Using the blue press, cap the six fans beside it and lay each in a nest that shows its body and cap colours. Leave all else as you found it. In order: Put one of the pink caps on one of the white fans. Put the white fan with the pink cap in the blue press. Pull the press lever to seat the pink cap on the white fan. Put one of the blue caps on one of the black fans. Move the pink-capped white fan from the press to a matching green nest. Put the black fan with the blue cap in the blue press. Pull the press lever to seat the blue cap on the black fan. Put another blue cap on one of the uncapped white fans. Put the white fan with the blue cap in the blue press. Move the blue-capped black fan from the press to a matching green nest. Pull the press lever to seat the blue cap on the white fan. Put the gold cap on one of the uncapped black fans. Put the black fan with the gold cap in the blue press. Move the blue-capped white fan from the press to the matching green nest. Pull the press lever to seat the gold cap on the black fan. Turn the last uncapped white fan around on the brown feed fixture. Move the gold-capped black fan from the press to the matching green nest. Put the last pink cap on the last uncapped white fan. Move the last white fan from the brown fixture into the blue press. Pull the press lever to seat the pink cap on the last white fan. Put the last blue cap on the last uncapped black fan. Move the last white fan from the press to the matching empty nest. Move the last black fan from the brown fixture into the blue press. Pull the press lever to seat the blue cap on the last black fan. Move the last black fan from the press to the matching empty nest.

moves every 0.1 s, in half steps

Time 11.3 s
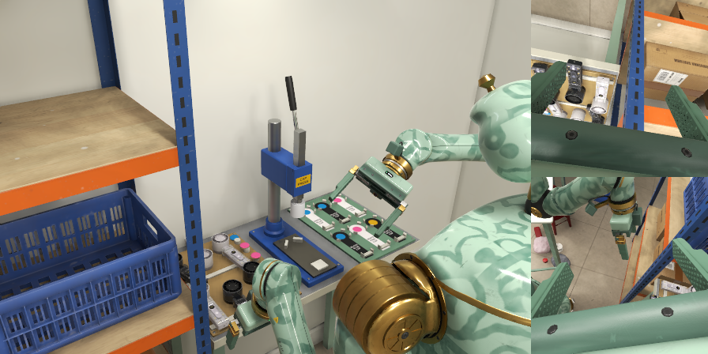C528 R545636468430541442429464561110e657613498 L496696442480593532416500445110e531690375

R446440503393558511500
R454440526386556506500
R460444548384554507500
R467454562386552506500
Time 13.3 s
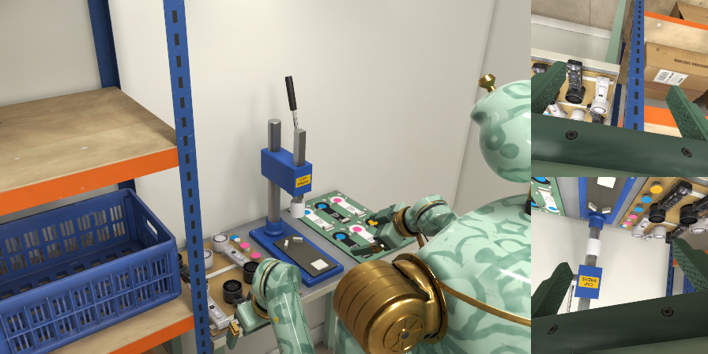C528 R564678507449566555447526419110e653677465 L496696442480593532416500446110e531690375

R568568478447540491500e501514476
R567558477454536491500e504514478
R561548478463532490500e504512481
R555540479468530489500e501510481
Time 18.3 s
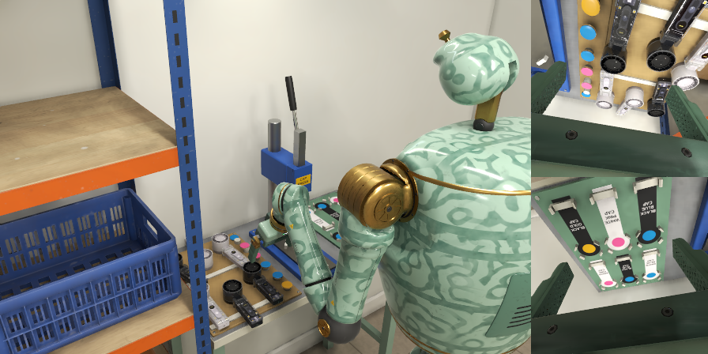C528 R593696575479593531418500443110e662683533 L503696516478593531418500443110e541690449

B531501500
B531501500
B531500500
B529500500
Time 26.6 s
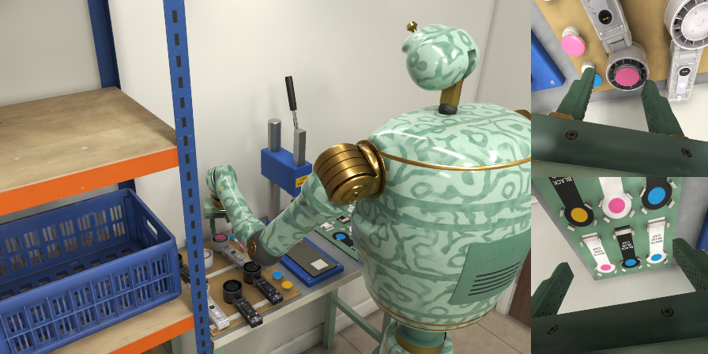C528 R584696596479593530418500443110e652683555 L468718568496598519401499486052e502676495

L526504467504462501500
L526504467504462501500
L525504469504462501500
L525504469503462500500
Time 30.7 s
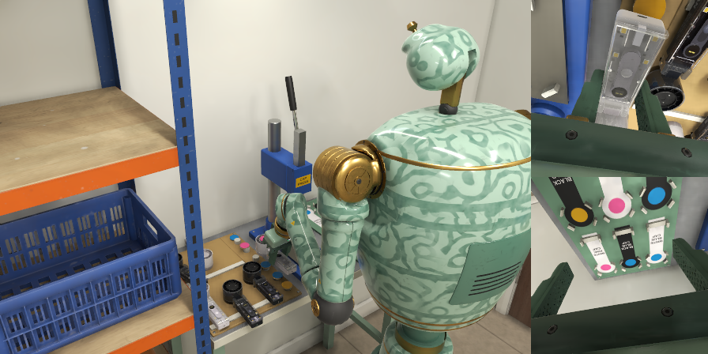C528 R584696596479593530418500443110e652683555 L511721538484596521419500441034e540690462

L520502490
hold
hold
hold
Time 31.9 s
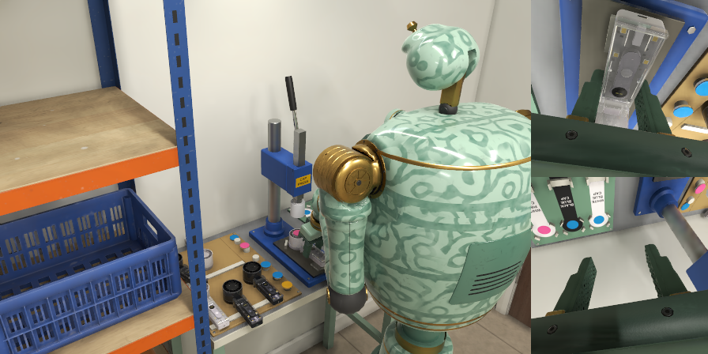C528 R567674598443579522440479423055e647678562 L536725552485597521419500441034e549691471

R448426504503476530500 L500530510
R446424505503474530500e464486516 L495518504
R448424504502474531500 L497506500
R449426502502476531500 L498504499500498500517
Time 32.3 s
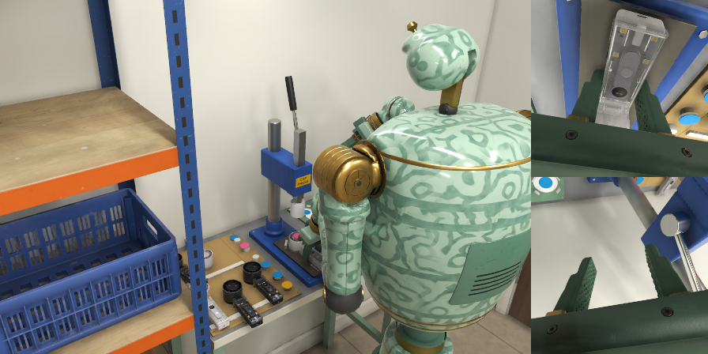C528 R556658599424565511461469413055e640675566 L535729553485596521419500442040e546691471

R449426502503476530500
R449424502503474530500e456478510
R450424503502476531500e452478507
R450422503502476531500e452476507
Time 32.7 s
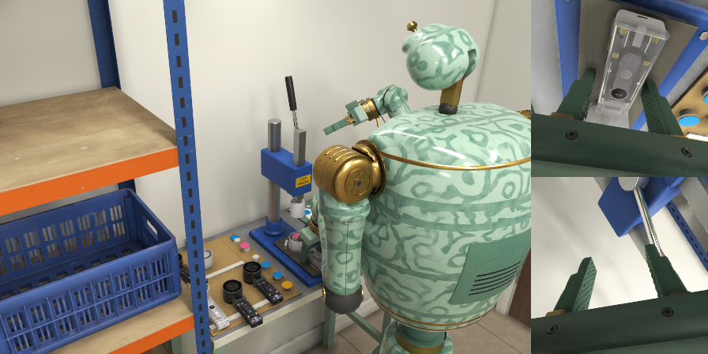C528 R546644599413549498482465408055e632670569 L535729553484596521419500441051e546691471

R452424502502476531500
R452424502504476532500 L500496500
R453424503503476530500 L501484498
R454422501503476530500e449458509 L501466496498500499491
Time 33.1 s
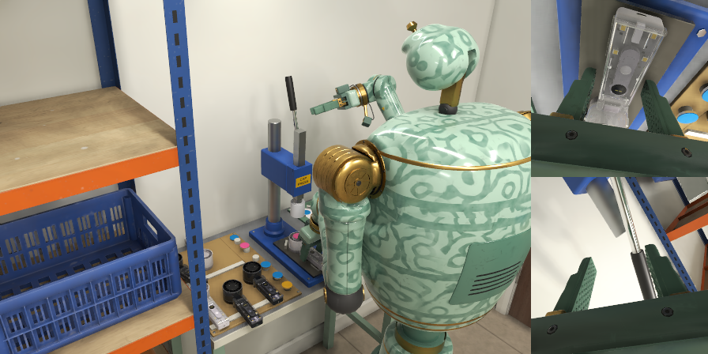C528 R534626600406526480510466407055e622663572 L535727553485597521419500441051e547691472

R456424503503476530500e448456507 L489446485e508500506
R459428502503478530500e452454507 L471436472497502498500e495500504
R467444501501484523500 L441458459495502496500e482502494
R478464499501490516500 L418490450492502497500e472502484
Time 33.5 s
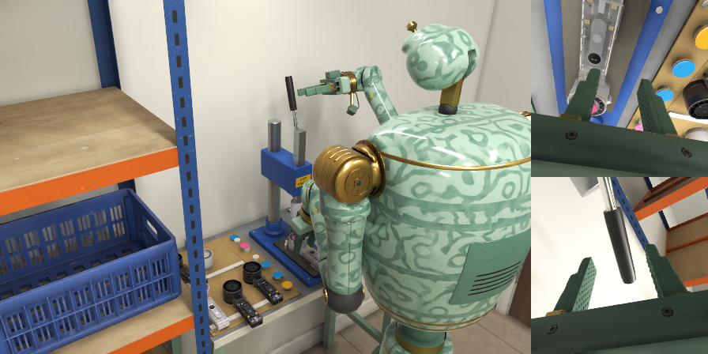C528 R526613601406509466530471409055e612653574 L527717546487597519419501442042e547691472

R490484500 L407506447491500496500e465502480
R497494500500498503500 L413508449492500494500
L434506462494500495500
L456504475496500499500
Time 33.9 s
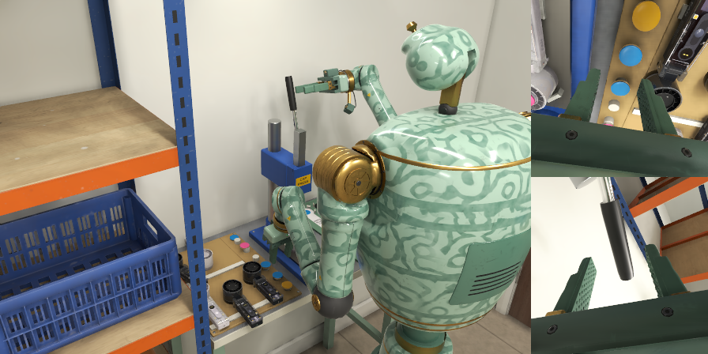C528 R525611601407507464532472410055e611651574 L511719538491599514419501442042e540691468

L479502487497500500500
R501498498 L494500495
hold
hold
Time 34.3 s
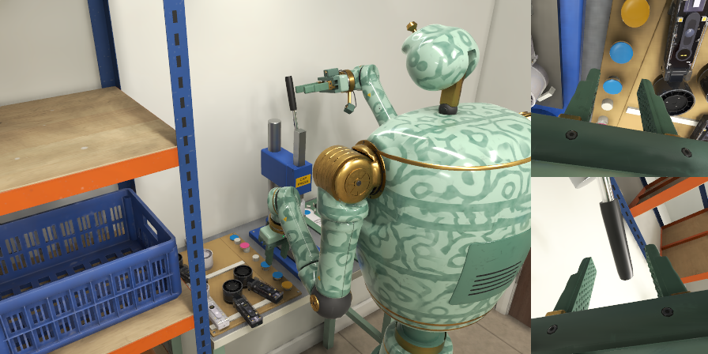C528 R525611601407507464532472410055e611651574 L509719536491599513419500442042e539691468

R486502495e500498503 L501516498
R469502488e501494506 L503534500
R449502478e496488505 L503550500
R438504472e492484504 L501556498
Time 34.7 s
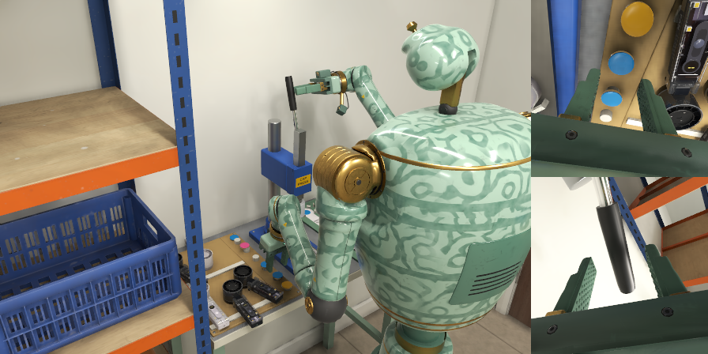C528 R517612598407507464532472410055e610650575 L509727536491599513419500442042e536691464

R445504477e492484504 L502548497
R463502486 L501532498
R483500493 L502514501
R495500496
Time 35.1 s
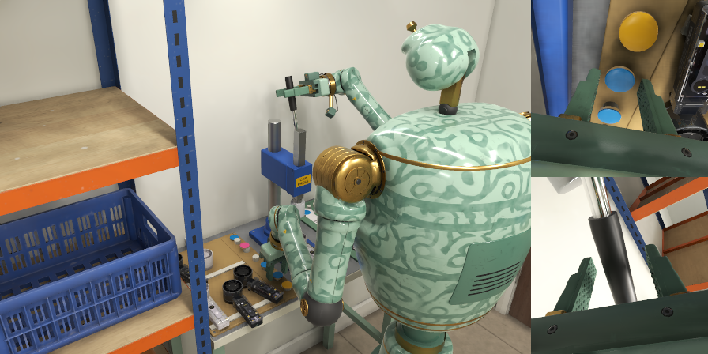C528 R510613595407507464532472410055e608647575 L509733536491599513419500442042e533690461

hold
R500500500500500500464
hold
hold
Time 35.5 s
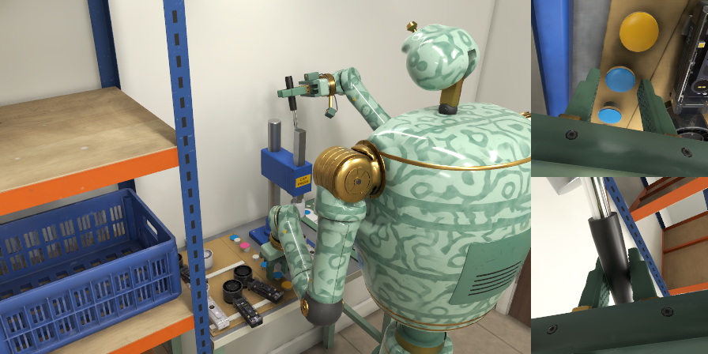C528 R510613595407507464532472410021e608647575 L509733536491599513419500442042e533690461

hold
R503498500 L500500500500500500484
R509496491505500504500
R515492479511500508500
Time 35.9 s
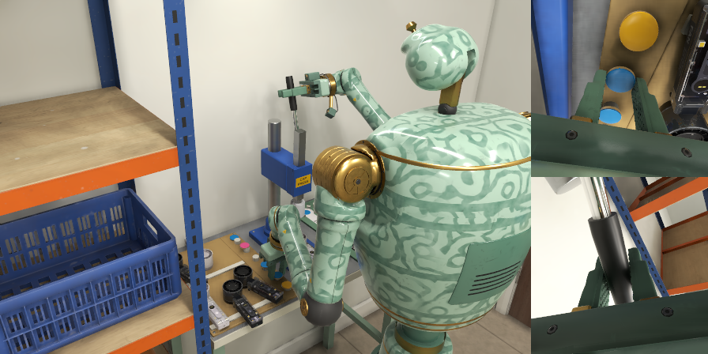C528 R511612594407507465533474409021e609648575 L509733536491599513419500442030e533690461

R528488461521500513500 L501498498
R539488447527500517500
R545490439529500521500 L501498498500500500495
R547496435531500522500 L501496498
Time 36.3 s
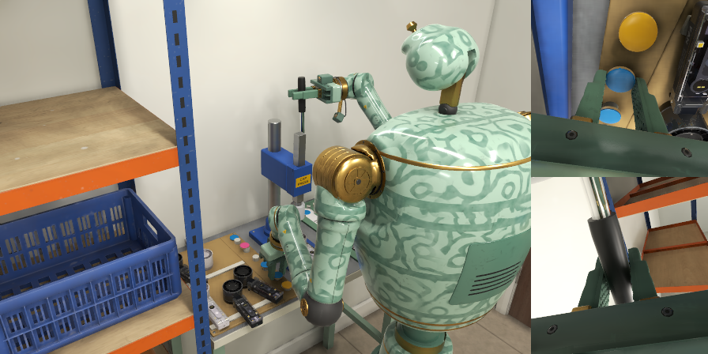C528 R519609583406501466534496406021e612657571 L509733536491599513418500442029e533690461

R547502435533500522500 L502486501
R547508435533498522500e520552460 L502470501
R544514436532498521500e520552453 L500444500
R543518437532500521500e524550451 L496424499
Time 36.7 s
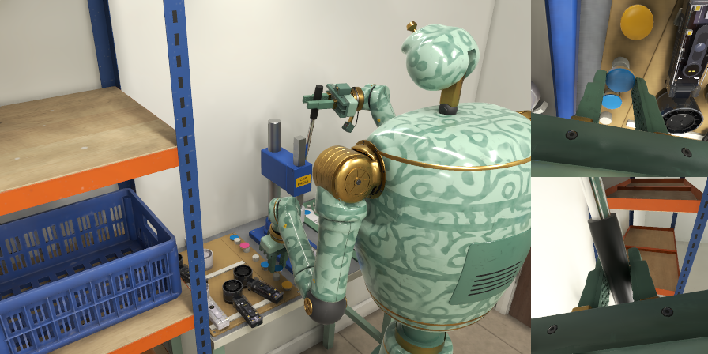C528 R528610569406494466532523408021e617668563 L509724536491599513418500442029e535690463

R543524437532498521500e528550448 L476420499
R542530439532498521500e530550445 L451430499
R540534442532498521500e533548442 L430452501499500502500
R540538445531498522500e536546437 L420472504
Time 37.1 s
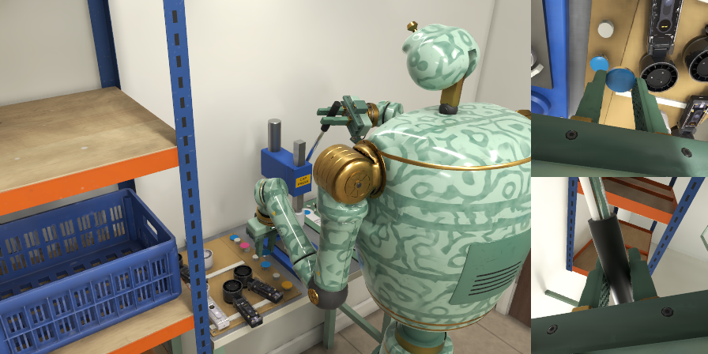C528 R537616557408487463527548417021e623678551 L498712536491599513418500442029e538691475

R539544447531500522500e540542432 L433486503
R538548448532500521500e542538429 L457492501
R535552452530498520500e549532437 L480494500
R533554455530498520500e557528443
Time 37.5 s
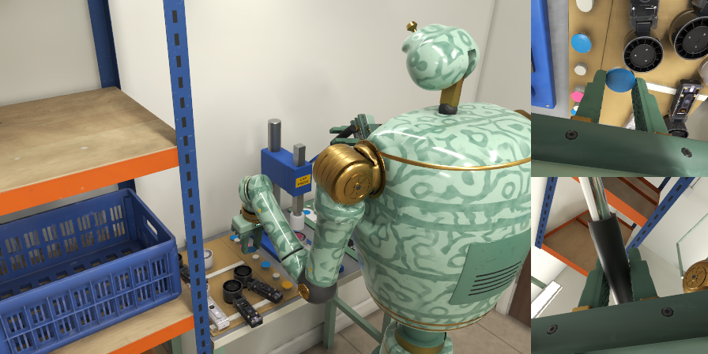C528 R544624547410482460518567428021e632686537 L490710536491599513418500442029e532690479

R531558458530500520500
R528562461529500521500 L503500500
R526566464531498522500
R524568468532498521500
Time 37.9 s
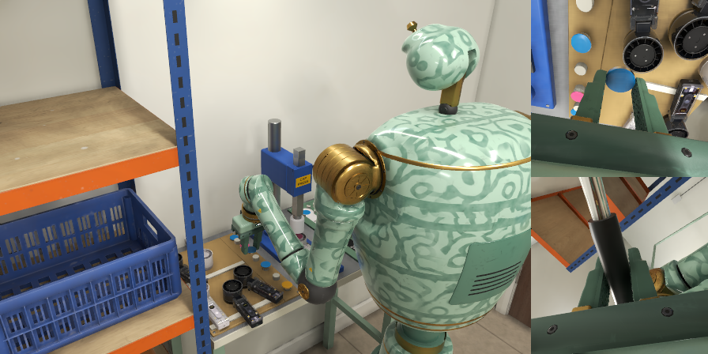C528 R551638538414477454504586448021e642690524 L490710536491599513418500442029e532690479

R520570473530500520500e533504448
R518574476530500520500e525502452
R514576481530500520500
R511574485530500520500
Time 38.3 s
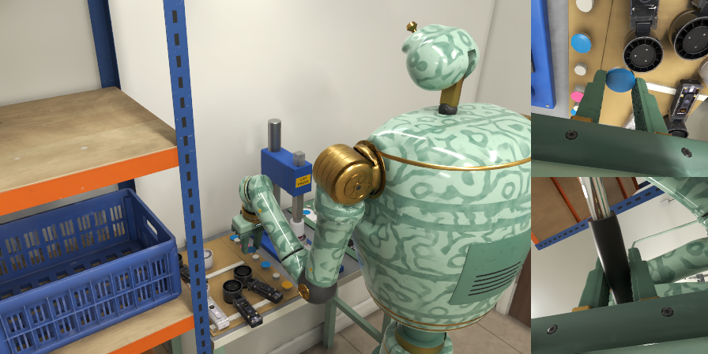C528 R554654532418474449490595469021e648691514 L490710536491599513419500442029e532690479

R507566490525500516500
R505554494519500514500
R502538497513500509500
R501526498509500504500
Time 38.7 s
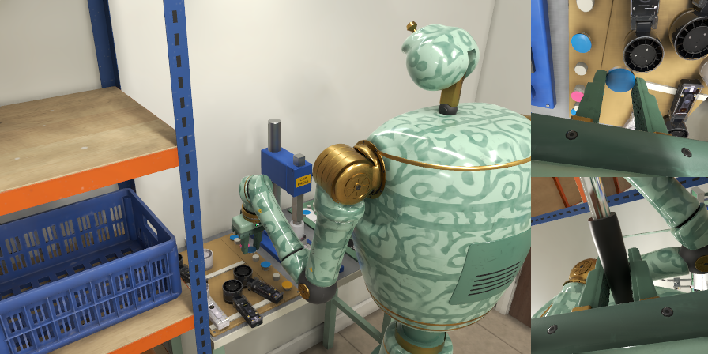C528 R555663531421473446480596482021e650691511 L490710537491599513419500442029e532690479

R501516498
R500512500503500500500
hold
hold
R500500500496500495500 L487500491
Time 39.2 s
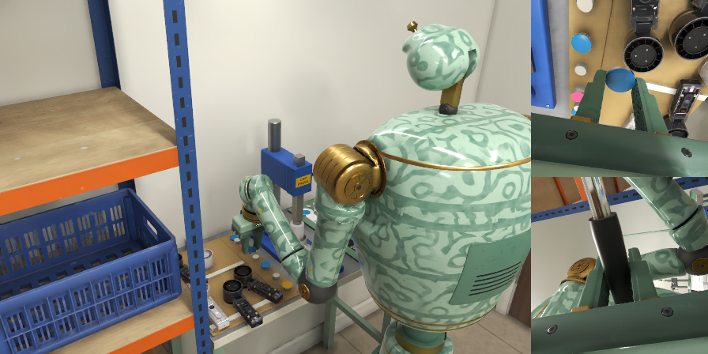C528 R555664531421473445479596483021e650691512 L490710536491599513419500442029e532690479

R499486502491500491500 L476500482
R496462505482498487500e498500503 L474500478
R494438508474498481500e492500511 L477500478
R491428513471500479500 L485500487
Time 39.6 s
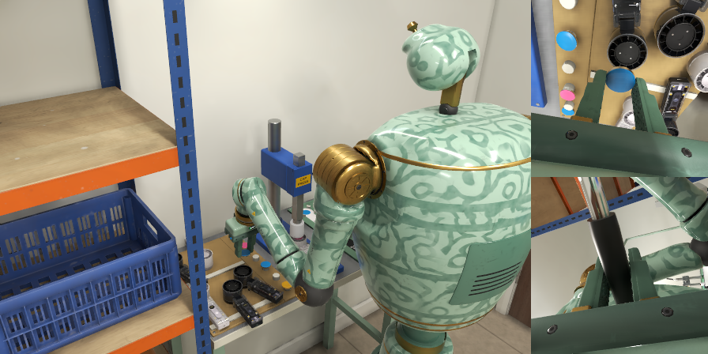C528 R555656532419475448488595472021e649691513 L485710532491599513418500442029e530690476

R487426518468500479500
R485426521467500478500
R481428526467500478500e471498546
R479432529468500479500e463496550
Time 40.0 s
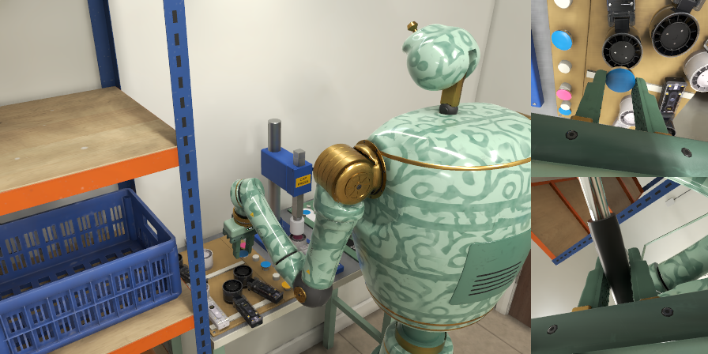C528 R552641536415477453502588452021e645691521 L484710532491599513419500442029e529690476

R476434532468500479500e460492558
R473436537467500478500e457488565
R470438540467500478500e455482569
R468444544468500479500e455476569
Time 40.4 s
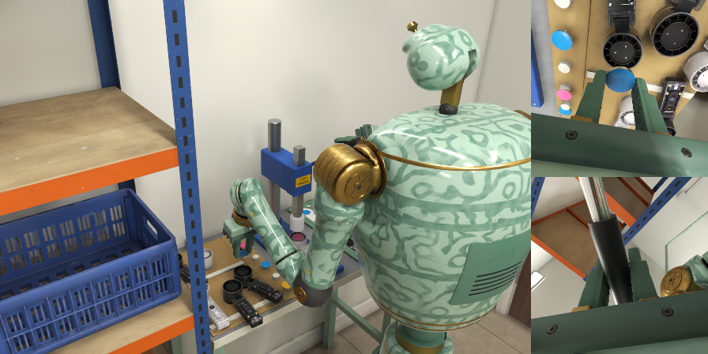C528 R546628544411481458515574434021e637688534 L484710532491599513419500442029e529690476

R467446545468500479500e456472570
R465452548467500478500e458466568 L498500499
R462454552467500478500e459462566
R460460555468500479500e462460562
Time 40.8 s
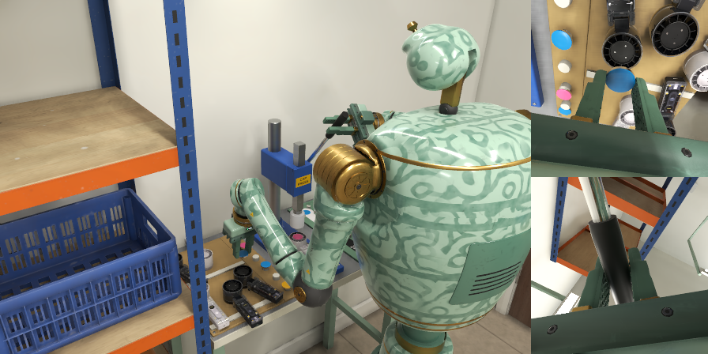C528 R539618554409486462526554420021e628681549 L484710532491599513419500442029e529690476

R459464556468500479500e465458558
R459470559468502479500e468456554
R458474561468502479500e471454550
R458480561469502478500e473452547
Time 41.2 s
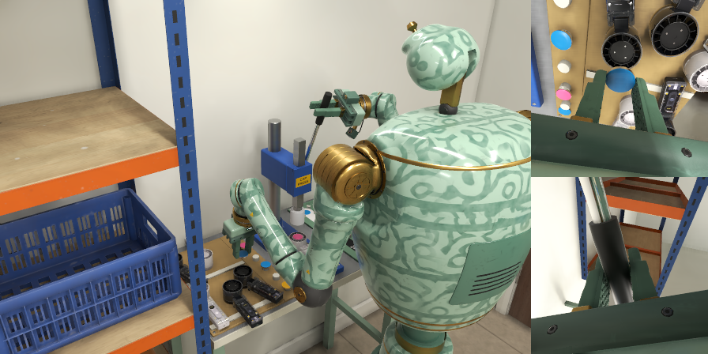C528 R531612566407492464532530410021e621672561 L484710532491599513419500442029e529690476

R457484563469502478500e474450543
R457488563468502479500
R457492563470500480500
R457498563470502480500
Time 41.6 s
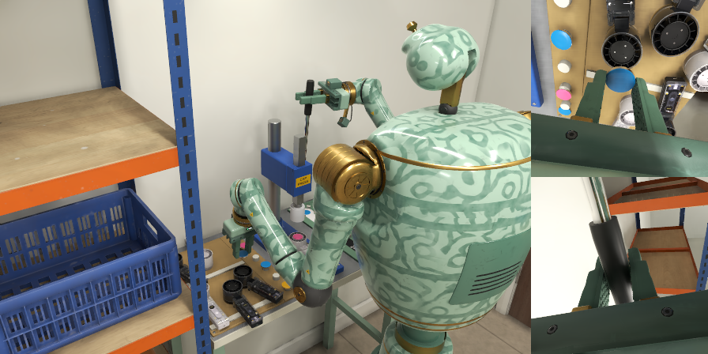C528 R521610579406499465535503406021e616661570 L484710532491599513419500442029e529690476

R458502561470502480500
R461506556473502480500
R465508551476502482500
R473506537482502487500
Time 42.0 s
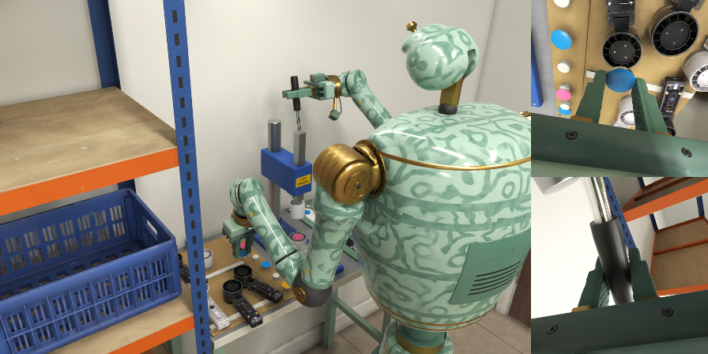C528 R513612591407506464534479408021e612650576 L484710532491599513419500442029e529690476

R482502524489502492534
R493498510492502497500
hold
R500498500
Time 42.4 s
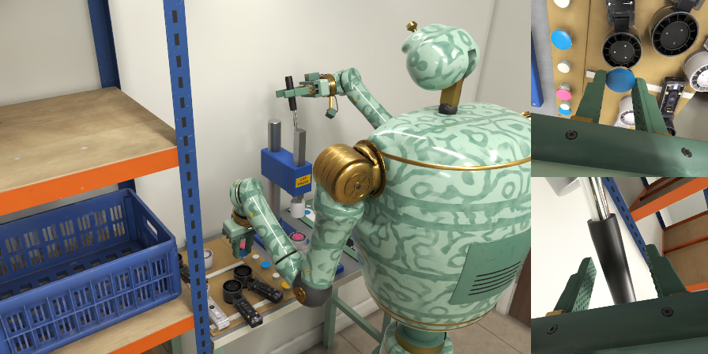C528 R511613595407507465532472410055e611647577 L484710532491599513419500442029e529690476

R502498501
R515496506
R533498512501500498500e517510507
R560504517e536522512
